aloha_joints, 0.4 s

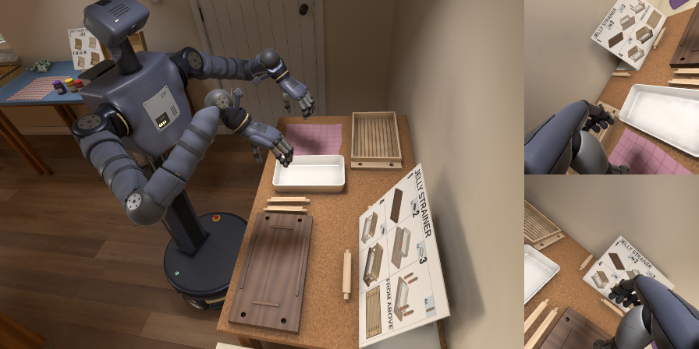R joints 77 27 -61 108 51 -95 51, 553 -51 317, 5 -3 -100, 96 28 4, 66, tips 15 6 124, 21 87 126, 4 88 125, -12 88 122, -27 92 108. L joints 21 58 -9 128 54 -85 21, 474 303 228, 4 6 -100, -96 27 -2, 66, tips 15 -6 124, 21 -87 126, 4 -88 125, -12 -88 122, -28 -92 108. Torso joints 733. Base. Camera 932 -637 917, -43 59 -68, 88 45 -16
[0.371, 1.010, -0.160, 2.230, 0.948, -1.488, 0.364, 0.69, 0.015, -0.006, 0.124, 0.021, -0.087, 0.126, 0.004, -0.088, 0.125, -0.012, -0.088, 0.122, -0.028, -0.092, 0.108, 1.345, 0.466, -1.059, 1.886, 0.886, -1.658, 0.887, 0.69, 0.015, 0.006, 0.124, 0.021, 0.087, 0.126, 0.004, 0.088, 0.125, -0.012, 0.088, 0.122, -0.027, 0.092, 0.108, 0.733, 0.000, 0.000, 0.000]

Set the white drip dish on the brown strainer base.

[0.333, 0.989, -0.260, 2.089, 1.044, -1.242, -0.130, 0.34, 0.015, -0.022, 0.124, 0.021, -0.068, 0.126, 0.004, -0.068, 0.125, -0.012, -0.068, 0.122, -0.027, -0.072, 0.109, 1.222, 0.491, -1.135, 2.053, 0.871, -1.456, 0.647, 0.34, 0.015, 0.022, 0.125, 0.021, 0.068, 0.126, 0.004, 0.068, 0.125, -0.012, 0.068, 0.122, -0.028, 0.078, 0.109, 0.733, 0.000, 0.000, 0.000]
